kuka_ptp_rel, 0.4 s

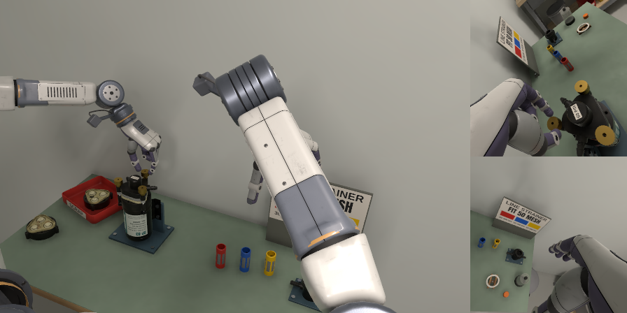R joints 104 53 -69 113 -101 98 -123, 513 -216 473, 0 0 -100, 100 0 0, 96, tips 15 -12 123, 21 106 124, 4 106 125, -13 107 122, -28 104 102. L joints 90 53 -99 75 121 -57 -54, 619 284 214, -1 1 -100, -42 91 1, 11, tips 15 -28 124, 16 -65 125, 6 -44 64, -10 -42 57, -22 -41 52. Torso joints 762. Camera 13 -544 875, 66 55 -52, 67 -74 6

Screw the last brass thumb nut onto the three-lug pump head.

R: PTP_REL {A1 -0.14, A2 0.17, A3 -0.02, A4 0.27, A5 -0.07, A6 -0.12, A7 0.10}
L: PTP_REL {A1 10.25, A2 2.79, A3 -14.15, A4 13.92, A5 -26.14, A6 14.69, A7 51.53}
L: GRIP(12.5)
L: SET_thumb({thumb_x -0.3, thumb_y 0.7, thumb_z 1.0})
L: SET_index({index_x -1.0, index_y -1.3, index_z 1.0})
L: SET_middle({middle_x 0.0, middle_y 0.1, middle_z 4.0})
L: SET_ring({ring_x 0.1, ring_y 1.5, ring_z 6.2})
L: SET_little({little_x -0.3, little_y 1.9, little_z 5.5})
SET_torso({t1 1.5})
